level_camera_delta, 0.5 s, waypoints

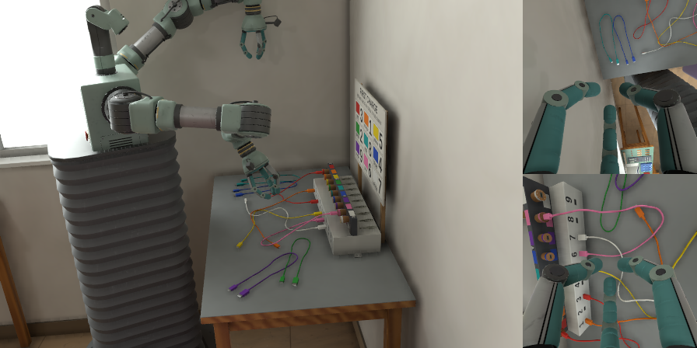R -14 753 1607, 46 84 -29, -69 55 47, 23, tips 0 -20 146, 17 10 146, -17 10 146. L -46 375 2044, 0 100 0, 37 0 -93, 30, tips 0 23 147, 20 -11 147, -20 -11 147. Camera 902, -3 39 92, 100 7 0

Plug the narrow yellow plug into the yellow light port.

R435533449538593525501t500500500i500500500m499500500 L500499499500500500501t500501499i501500500m500500500
